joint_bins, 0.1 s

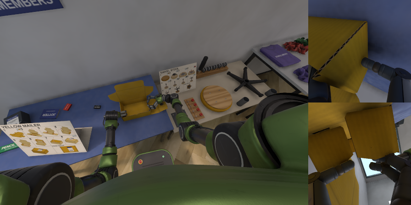R joints 6 15 53 81 -59 167, 548 -43 76, -14 96 -22, -97 -9 22, 29, tips 0 -18 125, 12 29 129, -12 26 131. L joints -3 -6 94 -18 -64 -75, 524 170 27, 44 -43 -79, 14 90 -41, 11, tips 0 11 125, 12 -17 132, -12 -16 131. Torso joints 695. Base. Camera 93 -13 903, 48 -10 -87, -20 -98 0

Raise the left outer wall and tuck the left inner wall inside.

128 128 128 128 128 128 76 128 128 128 128 128 128 128 128 128 121 128 128 114 123 140 1 128 127 128 128 128 128 128 128 128 128 128 128 128
